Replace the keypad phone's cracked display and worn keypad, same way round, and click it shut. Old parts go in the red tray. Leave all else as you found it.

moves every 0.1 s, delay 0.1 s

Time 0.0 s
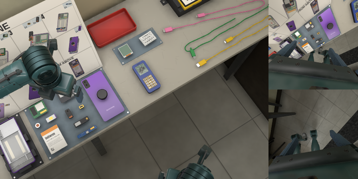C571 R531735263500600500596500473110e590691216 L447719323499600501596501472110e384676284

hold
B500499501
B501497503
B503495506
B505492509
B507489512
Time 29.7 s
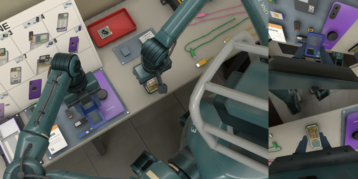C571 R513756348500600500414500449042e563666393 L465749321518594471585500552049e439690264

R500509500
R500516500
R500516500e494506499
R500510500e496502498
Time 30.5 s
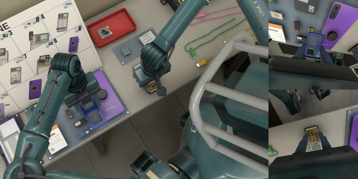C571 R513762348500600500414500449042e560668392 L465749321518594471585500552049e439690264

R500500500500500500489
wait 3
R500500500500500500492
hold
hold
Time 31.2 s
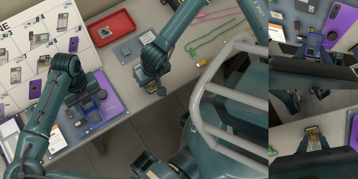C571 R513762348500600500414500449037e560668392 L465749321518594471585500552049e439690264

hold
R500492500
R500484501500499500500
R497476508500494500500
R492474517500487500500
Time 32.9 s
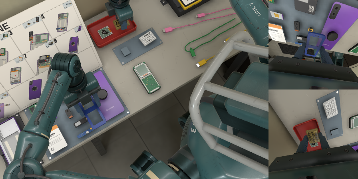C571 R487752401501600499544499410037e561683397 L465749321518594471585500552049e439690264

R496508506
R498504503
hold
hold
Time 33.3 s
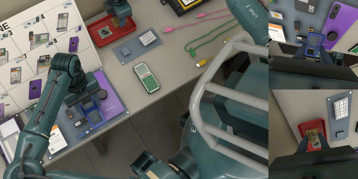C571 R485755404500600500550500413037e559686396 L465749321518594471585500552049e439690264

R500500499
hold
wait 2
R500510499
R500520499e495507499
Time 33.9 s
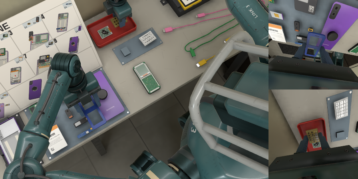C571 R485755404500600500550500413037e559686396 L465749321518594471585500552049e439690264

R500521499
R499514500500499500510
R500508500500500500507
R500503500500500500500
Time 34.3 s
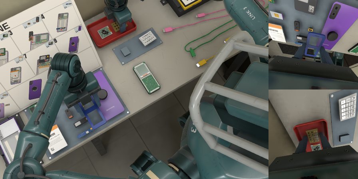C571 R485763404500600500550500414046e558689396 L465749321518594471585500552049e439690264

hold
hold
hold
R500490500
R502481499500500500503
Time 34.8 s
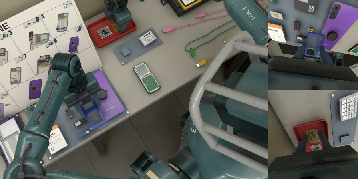C571 R485763404500600500550500413044e558689396 L465749321518594471585500552049e439690264

R511477493500499500500
R522482486500497500500
R532489481500496500500
R538497477500495500500
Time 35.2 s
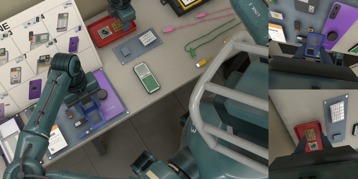C571 R489755401500600500552500414047e563684398 L465749321518594471585500552049e439690264

R539501477500495500500
R536501479500496500500
R527501484500497499500
R518501489499498499500e511495502
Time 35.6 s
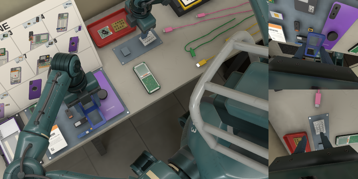C571 R505754392499600501557501418047e578680403 L465749321518594471585500552049e439690264

R509501494
R504500497
R502501499
hold
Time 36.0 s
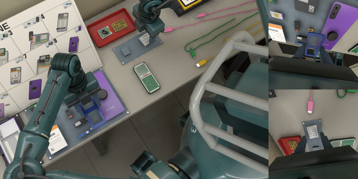C571 R510755389500600500559500419047e581678404 L465749321518594471585500552049e439690264

hold
hold
hold
R501508502
R502516503
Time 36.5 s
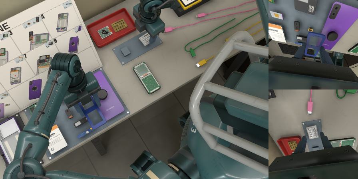C571 R510755389500600500559500419047e581679404 L465749321518594471585500552049e439690264

R502517503
R501511501
R500506500
hold
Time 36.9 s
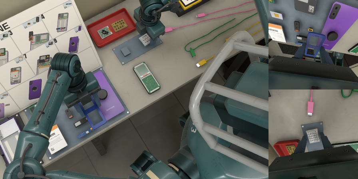C571 R511761389500600500559500419047e581682405 L465749321518594471585500552049e439690264

hold
R500500500500500500484
hold
hold
hold
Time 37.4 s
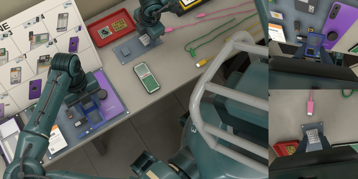C571 R511761389500600500559500419038e581682405 L465749321518594471585500552049e439690264

hold
R500500500500500500492
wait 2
R500492500
R500485498500498500500
R500483491500490500500
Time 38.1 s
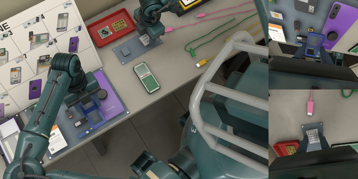C571 R511759390500600500559500419037e582680405 L465749321518594471585500552049e439690264

R501486482500481500500
R501491473500473500500
R502496467500467500500
R502500464500464500500e488497496
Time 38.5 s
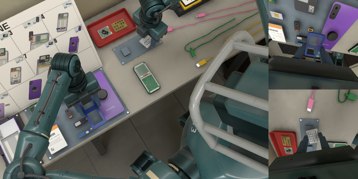C571 R511754383500600500577500436037e581679404 L465749321518594471585500552049e439690264

R501501463500463500500e486496495
R501501464500463500500
R501500464500463500500
R502500464500463500500
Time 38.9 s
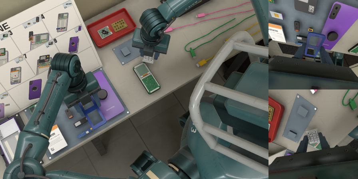C571 R512754368500600500599500483037e576678402 L465749321518594471585500552049e439690264

R502500464500463499500
R502502468500465499500
R501505473500469500500
R500509482499481500500
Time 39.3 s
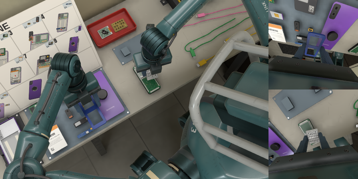C571 R513755353501600500593499536037e568678400 L465749321518594471585500552049e439690264

R500512490499493500500
R500510497
R500505499
R500502500500500500500
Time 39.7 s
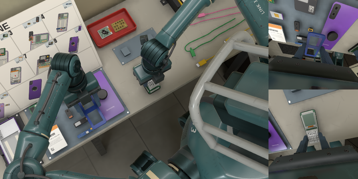C571 R513759348500600500586500551037e565681398 L465749321518594471585500552049e439690264

hold
R500500500
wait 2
R500504500e498499499
R500507500e498499499
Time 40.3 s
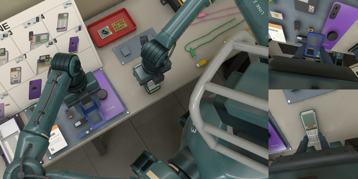C571 R513759348500600500586500551037e565681398 L465749321518594471585500552049e439690264

R499508500e497503499
R499505500
R500503500
hold
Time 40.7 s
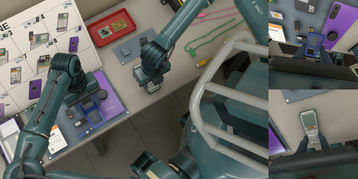C571 R513762348500600500586500551037e564682398 L465749321518594471585500552049e439690264

hold
hold
hold
R500500500500501500510
R500499500500501500506
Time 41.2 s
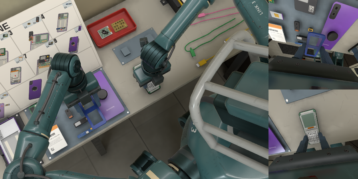C571 R513762348500600500586500551038e564682398 L465749321518594471585500552049e439690264

hold
hold
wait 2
R500495500 L505500504
R500485500 L514501511
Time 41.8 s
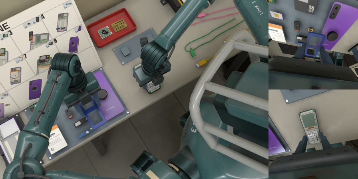C571 R513762348500600500586500551043e564682398 L465749321518594471585500552049e439690264

R507478506 L526502519500501500500
R519478517 L536502527
R529484526 L542502532e513500542
R536490532 L545502534500501500500e517499545
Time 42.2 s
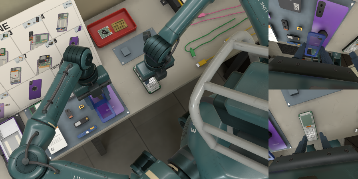C571 R516754351500600500586500551043e570678400 L475750328517594471586500551049e441690274

R539495534 L544503534e520500544
R539496536e558499509 L545504534
R538496535e558501505 L543507533
R536496533e554503500 L540511531
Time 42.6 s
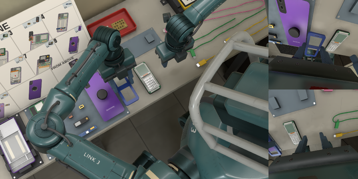C571 R532751365500600499586500551043e593677406 L493751342517594470586501550049e449690293

R532497528 L534513526
R523498521 L524511518
R514499512 L514507510
R506499505 L506503505
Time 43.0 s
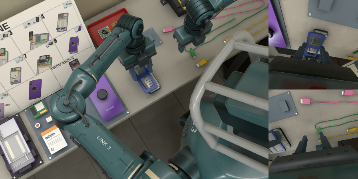C571 R544750377500600499586501551043e613679405 L507755353517594470586501550049e459694306

L502501502
hold
hold
hold
hold
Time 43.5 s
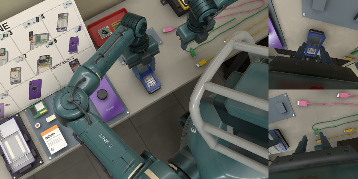C571 R546749378500600500586500551043e615680405 L509756355517594471586500550049e461694307

L500500500
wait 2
L501504499
L502508498500499500500
L501509498
L500507499500499500500
L500508500
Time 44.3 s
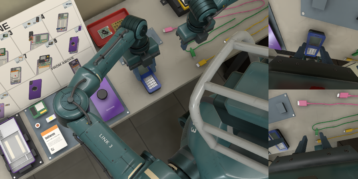C571 R546749378500600500586500551043e615680405 L509759354517594471586500551049e460696307

L500509500
L500513500
L500517500
L500516499
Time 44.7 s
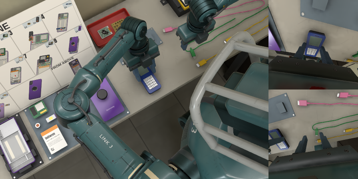C571 R546749378500600500586500551043e615680405 L509760354518594471586500551049e460697307

hold
hold
L500514499
hold
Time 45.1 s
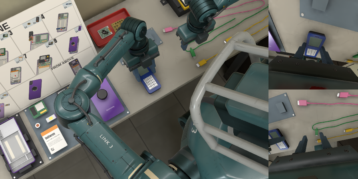C571 R546749378500600500586500551043e615680405 L509761354518594470586500551049e461697307

hold
L500509499
L500504499
L500500499
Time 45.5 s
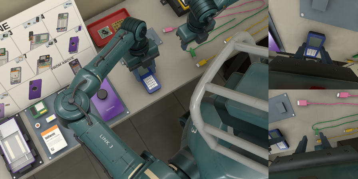C571 R546749378500600500586500551043e615680405 L509761354518594470586500551049e461698307

L500497499
L500496500
L500496500
hold
